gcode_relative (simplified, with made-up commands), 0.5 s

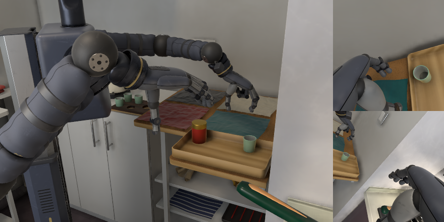R 238 -451 1173, 33 8 -94, 92 21 34, 96, tips 15 -12 123, 21 106 124, 4 106 125, -13 107 122, -28 104 102. L 581 -83 1004, 0 0 -100, -94 35 0, 64, tips 15 -7 124, 24 -86 125, 7 -86 125, -10 -40 66, -21 -40 59. Base. Camera 59 -1021 1421, 24 90 -37, 96 -27 -3

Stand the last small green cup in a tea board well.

T1 G91 G1 X0.1 Y-0.3 Z-0.1
T2 G91 G1 X5.9 Y-62.1 Z-66.2 A0.1 B0.1 C-2.1 S63.6
